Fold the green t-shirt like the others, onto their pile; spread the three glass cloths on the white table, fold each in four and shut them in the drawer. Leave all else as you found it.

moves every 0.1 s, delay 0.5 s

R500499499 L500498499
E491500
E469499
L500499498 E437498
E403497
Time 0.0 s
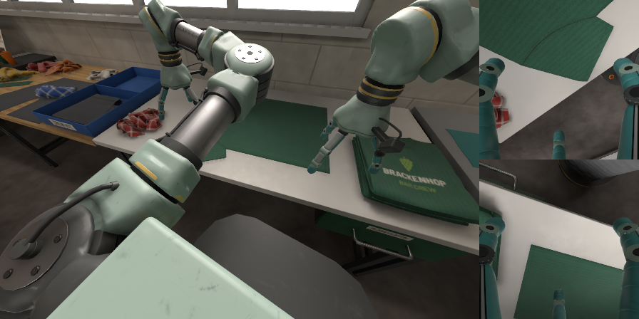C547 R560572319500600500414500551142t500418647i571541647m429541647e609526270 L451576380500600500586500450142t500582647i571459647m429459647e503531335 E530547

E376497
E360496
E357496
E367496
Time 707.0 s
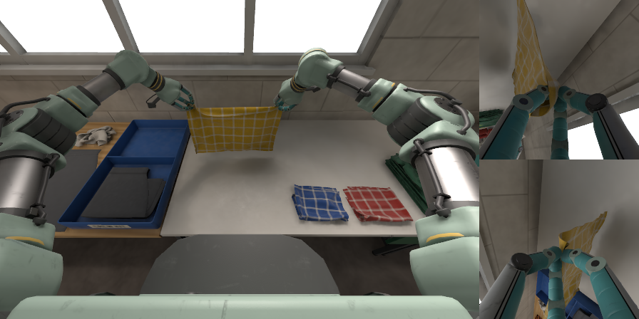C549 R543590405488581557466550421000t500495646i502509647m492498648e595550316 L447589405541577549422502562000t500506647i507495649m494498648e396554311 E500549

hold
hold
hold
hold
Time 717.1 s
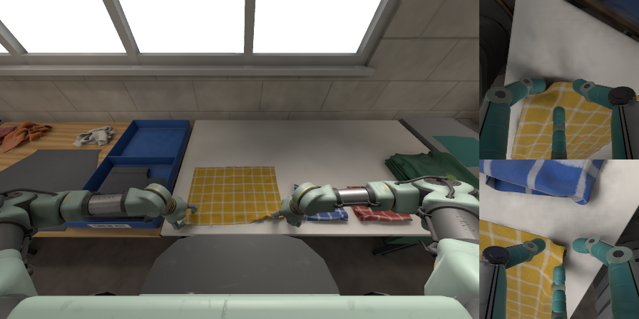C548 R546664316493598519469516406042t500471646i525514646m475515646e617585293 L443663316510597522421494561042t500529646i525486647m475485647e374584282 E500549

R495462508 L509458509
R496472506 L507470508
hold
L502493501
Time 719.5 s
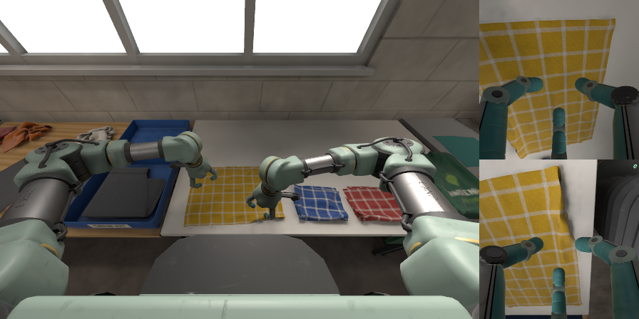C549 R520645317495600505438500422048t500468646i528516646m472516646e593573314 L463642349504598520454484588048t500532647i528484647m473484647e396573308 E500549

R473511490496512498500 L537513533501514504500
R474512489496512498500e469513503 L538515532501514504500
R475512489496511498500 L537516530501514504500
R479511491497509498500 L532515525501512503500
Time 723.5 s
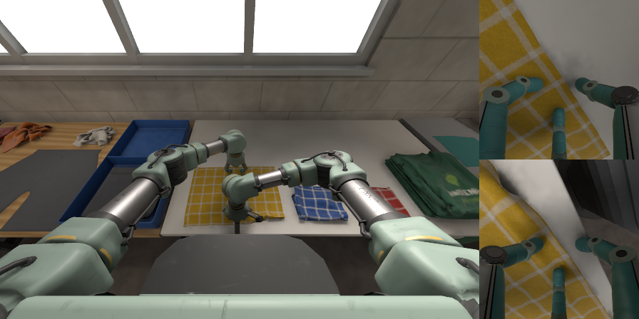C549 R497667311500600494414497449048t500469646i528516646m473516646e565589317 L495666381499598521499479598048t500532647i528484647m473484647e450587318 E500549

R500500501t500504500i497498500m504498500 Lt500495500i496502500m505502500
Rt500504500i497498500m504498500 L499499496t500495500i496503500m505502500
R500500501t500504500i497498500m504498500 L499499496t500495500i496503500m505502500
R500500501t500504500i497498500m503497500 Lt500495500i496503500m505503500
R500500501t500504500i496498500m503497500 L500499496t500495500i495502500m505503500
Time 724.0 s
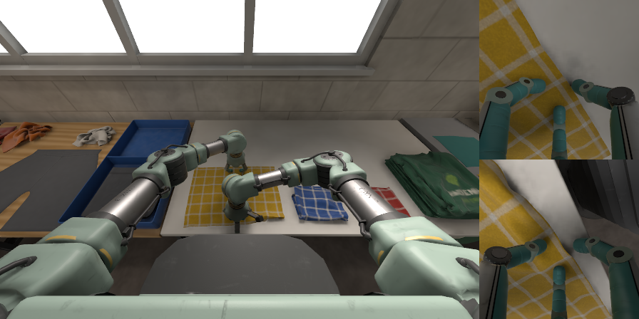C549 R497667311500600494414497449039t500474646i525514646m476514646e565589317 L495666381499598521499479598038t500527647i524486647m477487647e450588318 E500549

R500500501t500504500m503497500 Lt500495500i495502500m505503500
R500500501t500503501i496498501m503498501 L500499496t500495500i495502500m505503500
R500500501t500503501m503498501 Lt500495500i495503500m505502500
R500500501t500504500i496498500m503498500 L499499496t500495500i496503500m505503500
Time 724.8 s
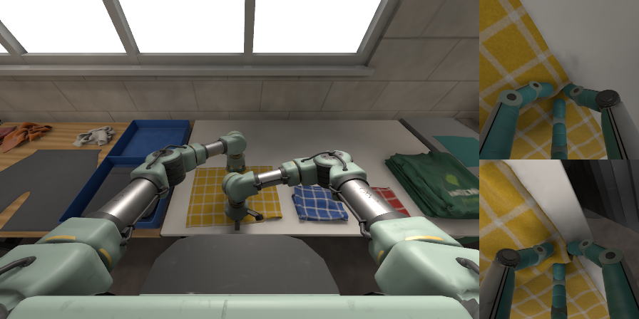C549 R497667313500600493414496449020t500484646i518510647m485509646e565589317 L495666379499598521499479598014t500514647i514492647m488493647e449588318 E500549

R501501501t500500499i494497499 Lt500494500i493503499m507503499
Ri494497499m499498499 L500500497t500493499i497501499
R501501501t500501500i495497500 Lt500492495i489505494m511505494
Ri495497500 Lt500482489i477512485m523512484
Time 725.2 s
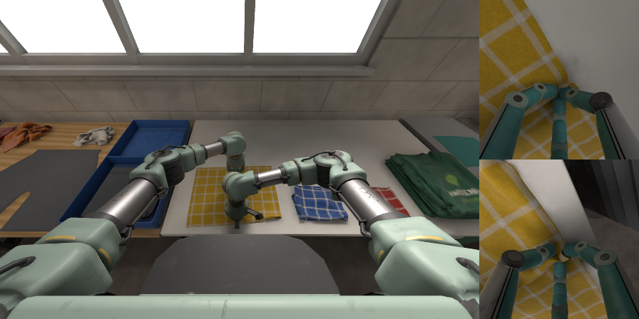C549 R497667313500600493414496449013t500487647i513508647m488509647e565588318 L495666379499598521499479598003t500509647i511495647m492496648e448588318 E500549

Ri494497500 Lt500474483i468518475m532517474
Ri493497499 Lt500473482i466518473m533518471
Rt500504498i492496495m505495497
Rt500514493i482490487m517489490
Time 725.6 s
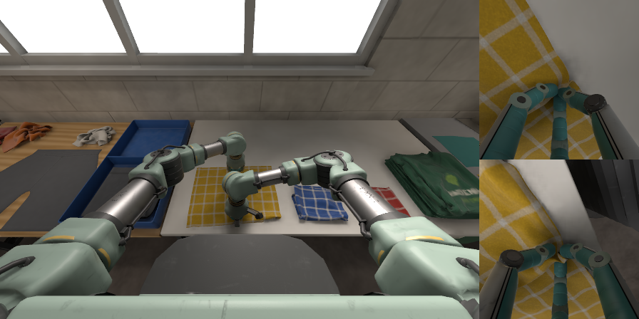C548 R497667314500600493414496449010t500486647i508504647m488509647e565588318 L495666378499598521499479598001t500507649i510495649m494498649e447588318 E500549

Rt500522488i475485478m526484482 Lt500475483i472516476
Rt500523486i473483475m528483479
hold
hold
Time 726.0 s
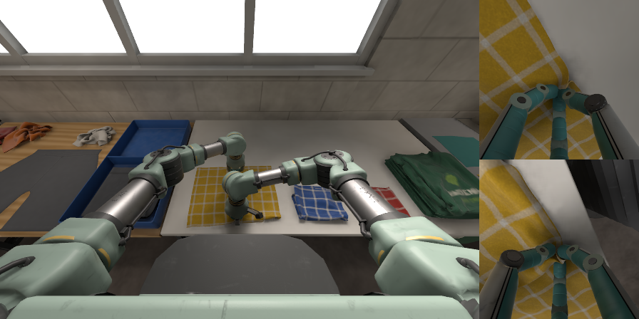C548 R497667314500600493414496449008t500486647i505503648m486509647e565588318 L495666378499598521499479598000t500505647i506496647m495497648e447588319 E500549

R500496499 L499496498i471517475
R500491499 L499491498
R500483499 L500483499
R500477499 L500476499
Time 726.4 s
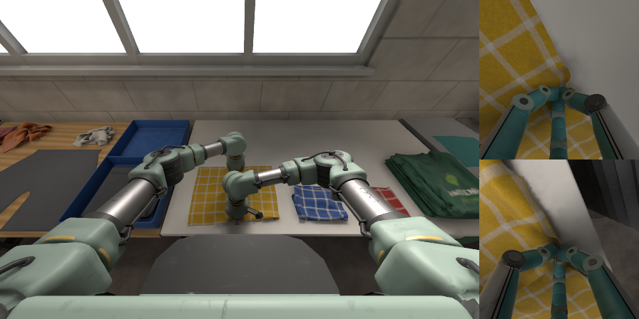C549 R497667314500600493414496449003t500489646i502503646m488507646e565588318 L495666378499598521499479598000t500505647i505497647m495496648e447588318 E500549

R500473498 L500472498
R500472498 L500471498
R500474498 L500474498
R500479499 L500479499
R500486499 L499486499t500492495i490506494m511507492
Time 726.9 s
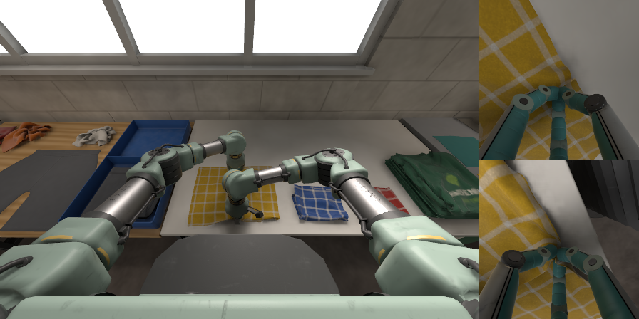C549 R497664314500600493414496449003t500489646i502503646m488507646e565587318 L495664378499598521499479598000t500505647i505497647m495496649e446587318 E500549

hold
L500496498t500490495i488507493m513508491
Lt500488493i485508491m516510489
Lt500492495i491505494m511507492
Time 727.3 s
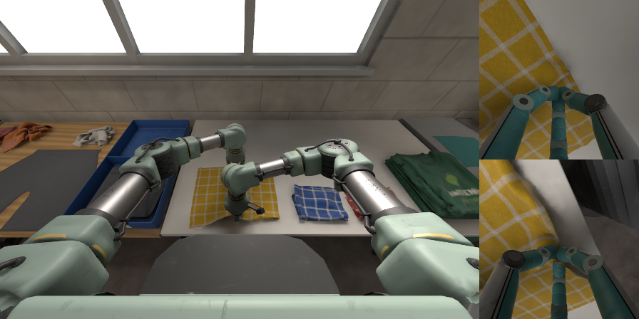C549 R497656314500600493414496449003t500489646i502503646m488507646e565581320 L495655378500598521499479598000t500505647i505497647m495496649e443583320 E500549

Lt500497498i496501498m505503497
Lm505503496
Lt500496497i495502497m506504496
hold
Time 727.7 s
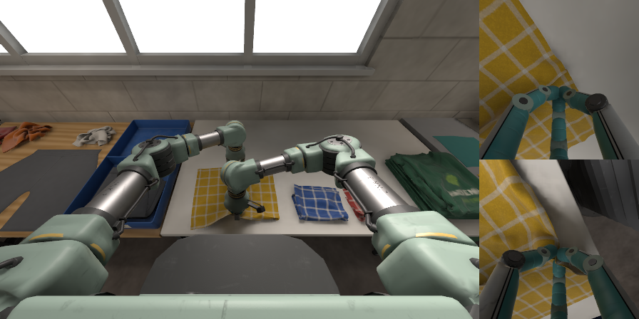C549 R497653314500600493414496449003t500489646i502503646m488507646e565578321 L495653378499598521499479598000t500506648i506497647m494496648e442581321 E500549

R499499499
hold
Li495502498
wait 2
L500499499t500498499i497500498m504502497
L499501500t500509500i507495500m494496499
L499502500t500523500i519488500m482489499
Re501506498 L499504501499500500500i523486501m478487500
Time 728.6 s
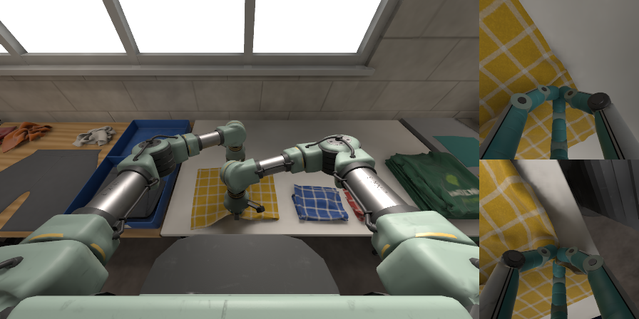C549 R497653314500600493414496449003t500489646i502503646m488507646e565578321 L495653378499598521499479598000t500507647i506496647m493496648e442581321 E500549

L499505501t500519500i518489500
L499505501t500509500i509495500
L499505500499500500500t500504500
L499505500499500500500
L499505500
L499505501499500500500
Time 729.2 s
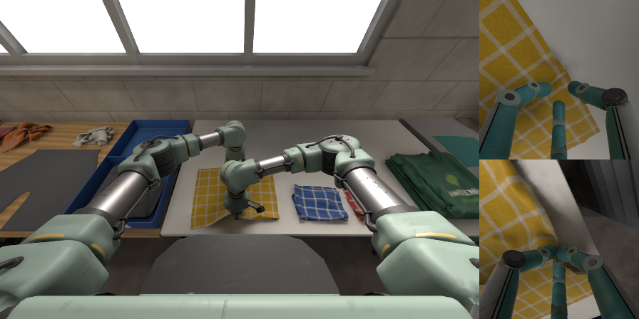C549 R497653314500600493414496449003t500489646i502503646m488507646e565578321 L495654378499598520499480598032t500526647i520487647m480488647e443582321 E500549

L499505501499500500500i500501500
L499505501t500499500m501501500
L499505501499500500500
L499505501499500500500
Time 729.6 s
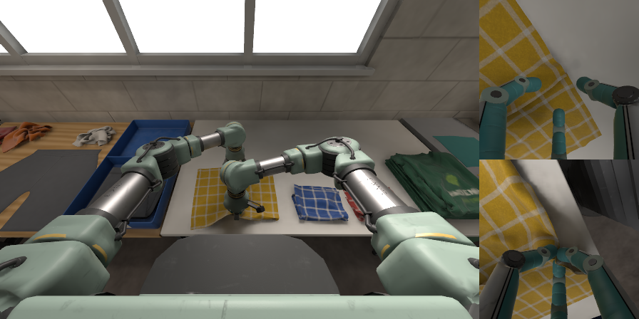C549 R497653314500600493414496449003t500489646i502503646m488507646e565579321 L494656379499598519499481598052t500534647i529482647m471483647e444583320 E500549

L499504501
L499503500499500500500
L499504499
L499505498
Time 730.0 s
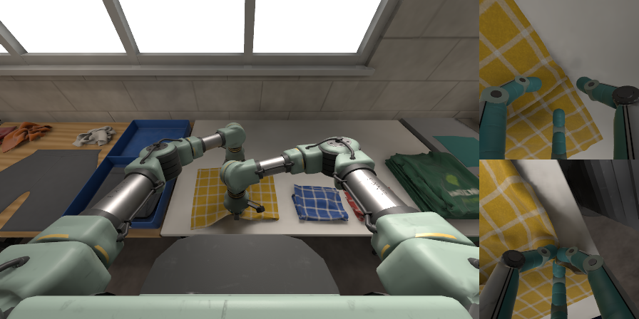C549 R497653314500600493414496449003t500489646i502503646m488507646e565579321 L494658380499598518499482598052t500534647i529483647m471483647e446584320 E500549

L499507498
L500508498
L500509498
L500508498
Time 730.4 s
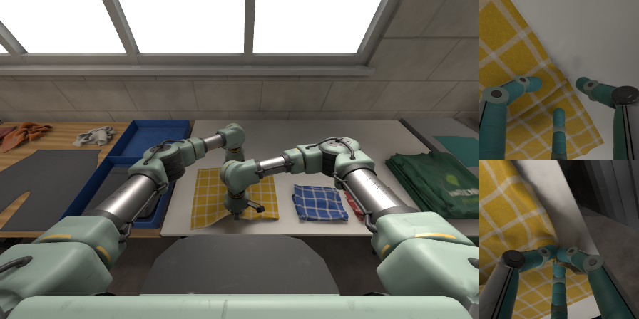C549 R497653314500600493414496449003t500489646i502503646m488507646e565579321 L494660380499599516499484599050t500533647i529483647m472484647e449585319 E500549

L500507498
L499506498
hold
hold
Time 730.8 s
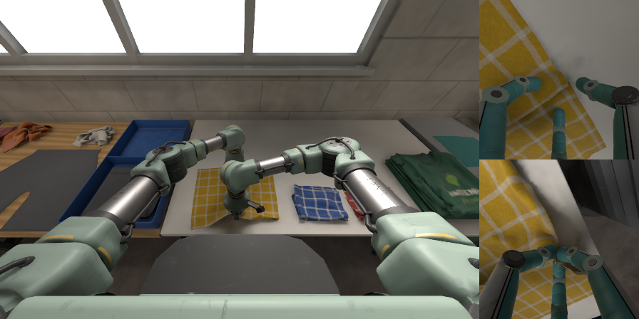C549 R497653314500600493414496449003t500489646i502503646m488507646e565579321 L494663381499599516499484599050t500533647i529483647m472484647e450586319 E500549

Li499500500m499500500
hold
Lm499499500
hold
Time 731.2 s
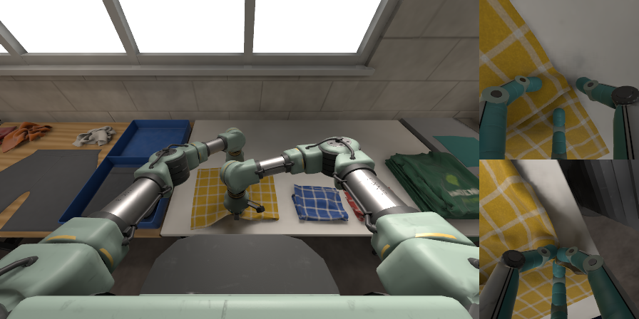C549 R497653314500600493414496449003t500489646i502503646m488507646e565579321 L494666381499599516499484599050t500533647i529483647m472484647e452587318 E500549

Lt500495500i495503500m504502500
hold
L499500497t500495500i495503500m504502500
L499500496t500495500i495502500m504502500
Lt500495500i495502500m504502500
L499500496t500495500i496502500m504502500
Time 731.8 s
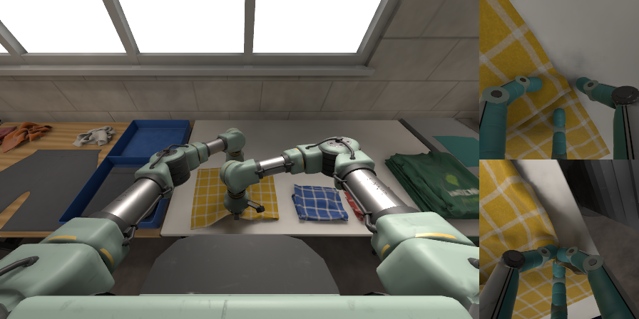C549 R497653314500600493414496449003t500489646i502503646m488507646e565579321 L494666381499599516499484599050t500533647i529483647m472484647e452588318 E500549

L499500496t500495500i496502500m504502500
L499500496t500495500i496502500m504502500
L499500496t500495500i496502500
L499500496t500495500i496502501m503502501
